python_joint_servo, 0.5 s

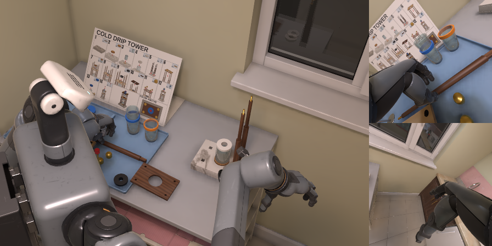R joints 79 94 -65 133 75 -69 64, 542 -224 1279, 0 0 -100, 100 0 0, 96, tips 17 -13 122, 29 106 123, 6 107 125, -18 107 121. L joints -35 17 17 104 12 -42 24, 284 548 833, -1 1 -100, -79 -62 0, 30, tips 17 -23 123, 26 -70 125, 6 -70 125, -15 -70 121. Torso joints 809. Base. Camera -14 -780 2315, 30 62 -72, 91 -40 3
right.servo_j([1.378, 1.642, -1.138, 2.313, 1.303, -1.200, 1.112])
right.gripper.move(0.096)
right.move_thumb(0.017, -0.013, 0.122)
right.move_index(0.029, 0.106, 0.123)
right.move_middle(0.006, 0.107, 0.125)
right.move_ring(-0.018, 0.107, 0.121)
left.servo_j([-0.614, 0.301, 0.291, 1.824, 0.204, -0.733, 0.424])
left.gripper.move(0.030)
left.move_thumb(0.017, -0.023, 0.123)
left.move_index(0.026, -0.070, 0.125)
left.move_middle(0.006, -0.070, 0.125)
left.move_ring(-0.015, -0.070, 0.121)
torso.move(0.809)
base.move(0.000, 0.000, 0.000)

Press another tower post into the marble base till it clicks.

left.servo_j([-0.618, 0.296, 0.306, 1.804, 0.216, -0.706, 0.426])
